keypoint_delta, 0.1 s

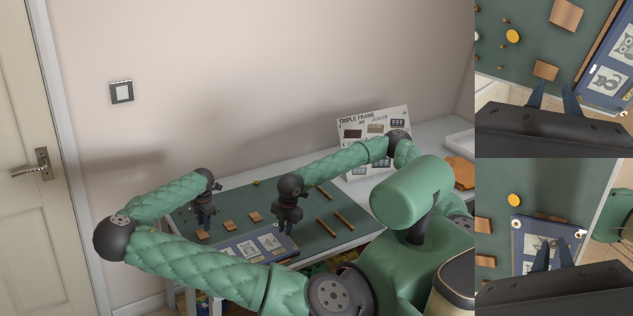R 193 1102 1246, 0 100 1, 78 1 -62, 18. L -113 1105 1276, 0 100 0, 58 0 -82, 33. Base. Camera 1188, 1 53 85, 100 -1 0

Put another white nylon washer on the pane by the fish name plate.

R533501478502501493498500503 L481503552500499500497499498 B500500500
